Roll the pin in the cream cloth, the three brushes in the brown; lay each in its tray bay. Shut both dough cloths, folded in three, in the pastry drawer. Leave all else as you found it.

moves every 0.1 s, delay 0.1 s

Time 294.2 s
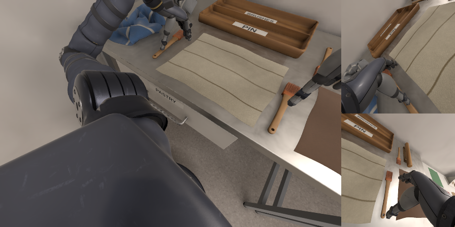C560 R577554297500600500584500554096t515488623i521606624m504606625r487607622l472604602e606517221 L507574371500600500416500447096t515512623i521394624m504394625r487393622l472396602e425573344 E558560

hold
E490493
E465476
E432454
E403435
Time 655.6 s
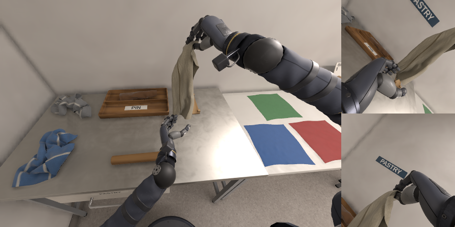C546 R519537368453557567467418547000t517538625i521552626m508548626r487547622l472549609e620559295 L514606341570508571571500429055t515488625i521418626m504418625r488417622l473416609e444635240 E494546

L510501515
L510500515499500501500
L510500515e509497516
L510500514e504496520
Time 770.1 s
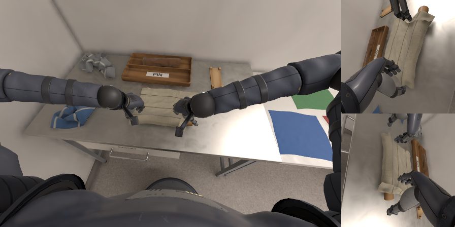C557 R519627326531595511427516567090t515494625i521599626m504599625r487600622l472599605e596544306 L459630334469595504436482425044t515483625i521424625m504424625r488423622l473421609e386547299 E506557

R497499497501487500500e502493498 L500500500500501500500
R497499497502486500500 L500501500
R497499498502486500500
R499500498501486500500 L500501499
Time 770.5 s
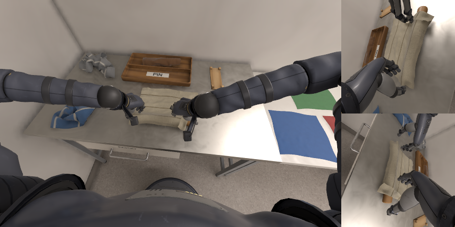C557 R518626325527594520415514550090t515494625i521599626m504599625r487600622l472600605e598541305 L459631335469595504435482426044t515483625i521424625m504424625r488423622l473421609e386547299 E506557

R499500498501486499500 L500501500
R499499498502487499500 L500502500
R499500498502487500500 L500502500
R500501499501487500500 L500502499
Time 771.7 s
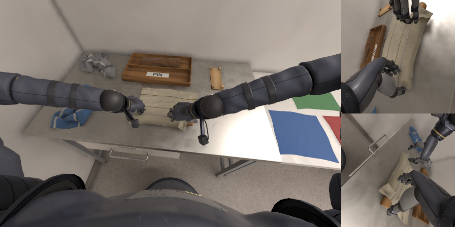C557 R517630325520593531403514519090t515494625i521599626m504599625r487600622l472600605e600540303 L459635334469595504435482426044t515483625i521424625m504424625r488423622l473421609e386550300 E506557

L500501500
hold
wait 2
L500501500
hold
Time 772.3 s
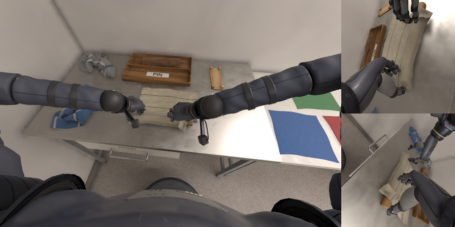C557 R517630325520593531403514519090t515494625i521599626m504599625r487600622l472600605e600540303 L459635334469595504435482426044t515483625i521424625m504424625r488423622l473421609e386550300 E506557

L500501500
hold
L500501499
hold
hold
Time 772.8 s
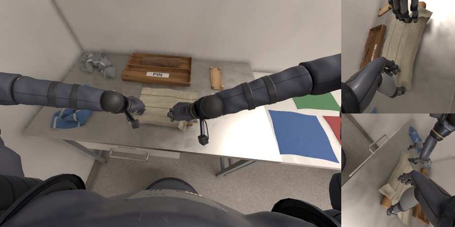C557 R517630325520593531403514519090t515494625i521599626m504599625r488600622l472600605e600540303 L459636334469595504435482426044t515483625i521424625m504424625r488423622l473421609e386550300 E506557

L500501500
hold
hold
R500502500e498498501 Li500499501
R500505500
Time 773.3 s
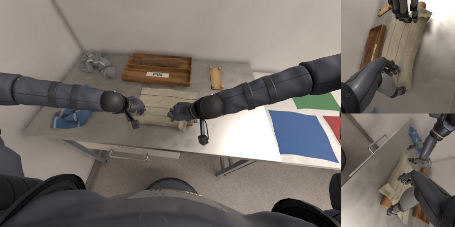C557 R517630325520593531403514519090t515494625i521599626m504599625r487600622l472600605e600540303 L459636334469595504435482426044t515483625i521424625m504424625r488423622l473421609e386551300 E506557

R500508500
R499511500 Li500498500
R499511500
R500510500
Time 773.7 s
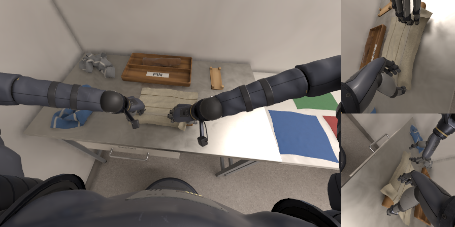C557 R517633325520593531403514519090t515494625i521599626m504599625r487600622l472600605e600543304 L459636334469595504435482426044t515483625i521425626m504424625r488423622l473421609e386550300 E506557

R500509500
R500507500
hold
hold
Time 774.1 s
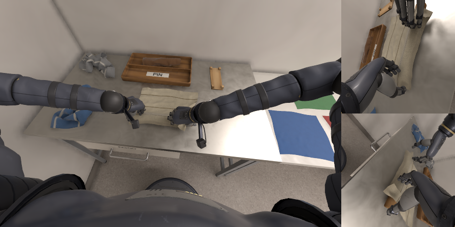C557 R517637325520593531403514519090t515494625i521599626m504599625r487600622l472600605e599546305 L459636334469595504435482426044t515483625i521424625m504424625r488423622l473421609e386550300 E506557

R500500500499500500500 Li500498500
hold
hold
R503500500
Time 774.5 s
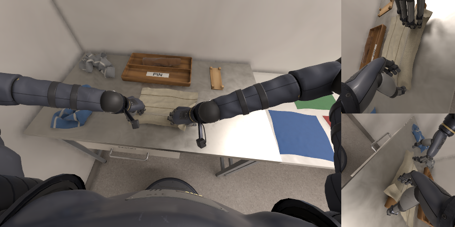C557 R517637325520593531403514519090t515494625i521599626m504599625r487600622l472600605e599546305 L459636334469595504435482426044t515483625i521424625m504424625r488423622l473421609e386550300 E506557

R506499500
R510499499
R512500499
R513500499
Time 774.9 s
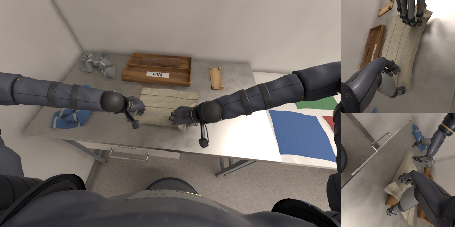C557 R520637324519593531403514519090t515494625i521599626m504599625r487600622l472600605e602545303 L459636334469595504435482426044t515483625i521424625m504424625r488423622l473421609e386550300 E506557

R513500499 Li501499501
R513500498
R513500498
R513500499
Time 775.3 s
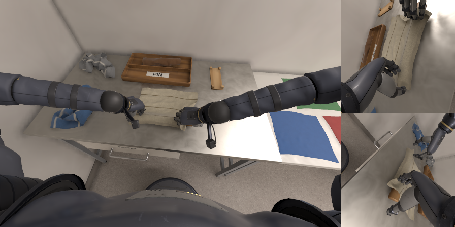C557 R525637324519593531403514519090t515494625i521599626m504599625r487600622l472600605e607545300 L459636334469595504435482426044t515483625i521424626m504424625r488423622l473421609e386550300 E506557

R513500500501500500500 Li500498500
R513500499e514504489
R513501498e513505489
R513500499e513502489 Li500498500
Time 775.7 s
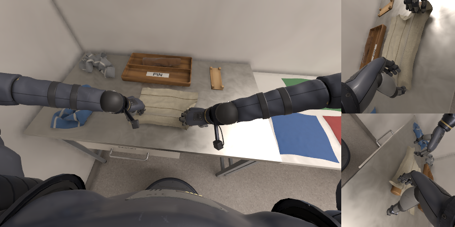C557 R531637323519593532403514519090t515494625i521599626m504599625r487600622l472600605e612545296 L459636334469595504435482426044t515483625i521424626m504424625r488423622l473421609e386551300 E506557

R513500499e511503489
R512500499e513504488
R512500499e513502488
R513501500e510503489
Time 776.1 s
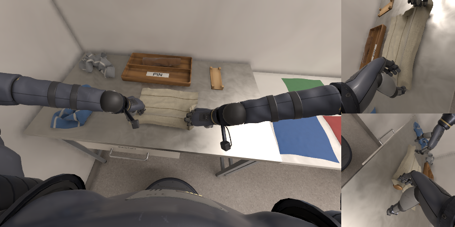C557 R537637323519593532403514519090t515494625i521599626m504599625r488600622l472600605e618547291 L459636334469595504435482426044t515483625i521424625m504424625r488423622l473421609e386551300 E506557

R513502501e510503489
R513501502e508501490
R514502503e508501490
R513503504m500499500e507502491
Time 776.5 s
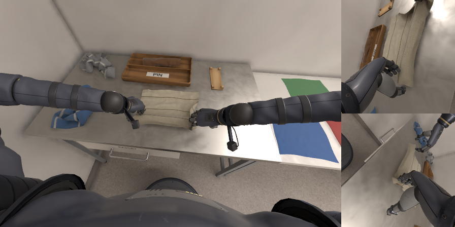C557 R542637323519593532403513519090t515494625i521599626m504600625r487600622l472600605e622547286 L459636334469595504435482426044t515483625i521424625m504424625r488423622l473421609e386551300 E506557

R512503504e506502492 Li501498500
R510502503e506504492 L500501500
R507501502e504503494
R504501501e502501497
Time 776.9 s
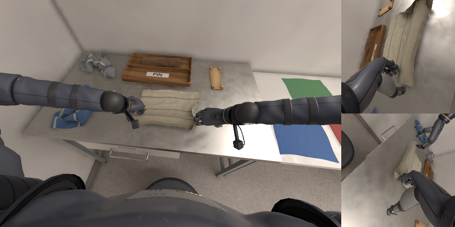C557 R547639324519593532403514519090t515494625i521599626m504599625r487600622l472600605e625548282 L459636334469595504435482426044t515483625i521424625m504424625r488423622l473421609e386551300 E506557

Re502501498
hold
Li500498501
R500499500t500503500i500497500m500496500r500496500l500499501 L500500500t500504500i500493501m500496500r500496500l500496500
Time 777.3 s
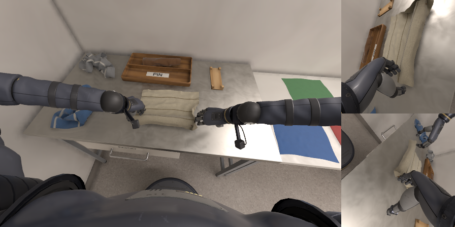C557 R549639325519593532403514519090t515494625i521599626m504599625r487600622l472600605e626549281 L459636334469595504435482426044t515483625i521424625m504424625r488423622l473421609e386551300 E506557

R499492500t500504500m500495500r500495500l500498501e502498497 L500495500t500512500i500483500m500487500r500488500l500490500
R499483500i500497500l500497502e505496493 L500488500t500517500i500475499m500483500r500485500l500487498
R500477500499501500500i500501500m500499500l500497501e504491493 L500483500500500499500i500485499r500487499
R500476500499502500500t500511501i500495500m500497500 L500481500500499499500i500497500
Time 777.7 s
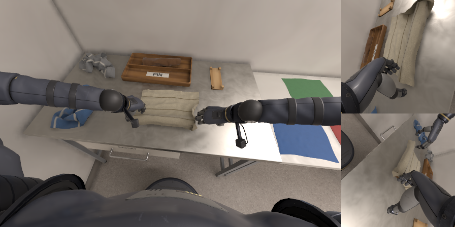C557 R548635325519593531403514519082t515498625i521596626m504595625r488596622l472597606e627548279 L459634334469595504435482426068t515493625i521408626m504412626r487412622l472411609e386549299 E506557

R500482500499507502500t500502500i500499500m500499500 L500485500500498498500i500504500
R499488501499512504500t500509501i500495501m500497500 L499490501500496497500r500499500
R499493502498514504500t500495499i500501499m500501500 L499493501500495497500
R499494503498515504500t500496499i500501499 L499493502500495497500
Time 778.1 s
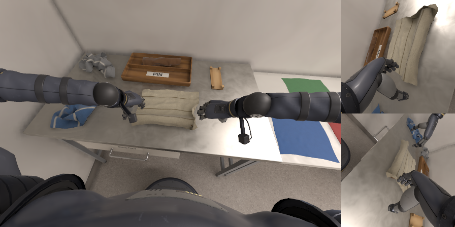C557 R548626325519594528405511529075t515503625i521593626m504593625r488595622l472595607e629545276 L459626335472596503437484424080t515501625i521405625m504406625r487405621l473407607e384547297 E506557

R498494503499515504500 L499494503500496496500
R498494504499514504500 L498495503500495496500
R497494504499514504500 L498495503501495497500
R496494505498514504500 L498495504501496497500
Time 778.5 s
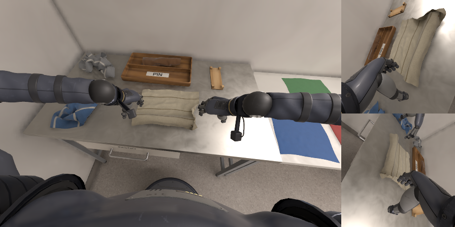C557 R548624326519596521413507549079t515500624i521594625m504594625r488595622l472595607e629548276 L459624335477597501442487419080t515501625i521406625m504406625r487405621l473407607e382546295 E506557

R496495505498514505500 L498496505500495496500
R496496506499514504500 L497496505500495496500
R496497506499514504500 L497496505500496497500
R495496507499514504500e495501508 L497496506500495497500
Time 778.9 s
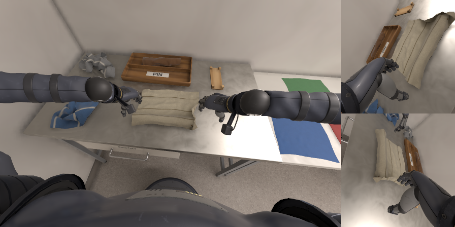C557 R546622328517597515425503567080t515500624i521594625m504594625r488595622l472595607e628550277 L458622337482598500448491415080t515501625i521406625m504406625r487405621l473407607e380547292 E506557

R495497507498514504500 L497497507500495496500
R494497508498514504500 L497498507501495496500
R494498508499515504500 L497498507501495497500
R494497508499514504500 L496498507500496497500
